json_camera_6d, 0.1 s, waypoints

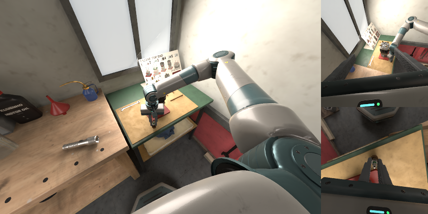R -45 109 710, 0 68 73, -100 4 -4, 19. L -363 -172 152, 45 -17 88, 85 40 -36, 128. Base. Head -24 47. Camera 644, 0 -68 -73
{"right": {"position": [-0.045, 0.109, 0.710], "rotation": [0.058, 0.734, -0.677, -0.998, 0.042, -0.040], "gripper": 0.019}, "left": {"position": [-0.363, -0.172, 0.152], "rotation": [0.286, -0.903, -0.321, 0.846, 0.396, -0.358], "gripper": 0.128}, "base": [0.000, 0.000, 0.000], "head": [-0.427, 0.817]}

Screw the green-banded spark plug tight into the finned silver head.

{"right": {"position": [-0.045, 0.094, 0.694], "rotation": [0.057, 0.728, -0.683, -0.998, 0.042, -0.038], "gripper": 0.012}, "left": {"position": [-0.362, -0.173, 0.152], "rotation": [0.287, -0.902, -0.322, 0.845, 0.397, -0.358], "gripper": 0.128}, "base": [0.000, 0.000, 0.000], "head": [-0.427, 0.816]}
